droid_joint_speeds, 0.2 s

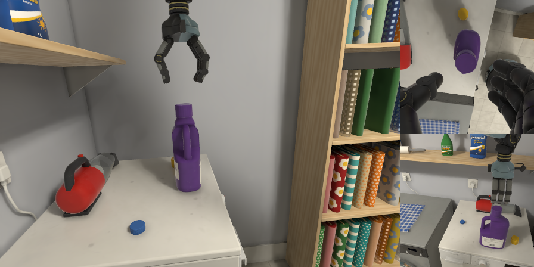R joints -71 48 -26 71 21 65 127, 514 682 379, 1 0 -100, 11 -99 0, 81, tips 0 -53 176, 30 50 178, 0 51 178, -30 50 178. Torso joints 714. Camera -200 702 387, 96 -9 -28, -11 -99 -4

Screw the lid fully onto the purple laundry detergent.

done
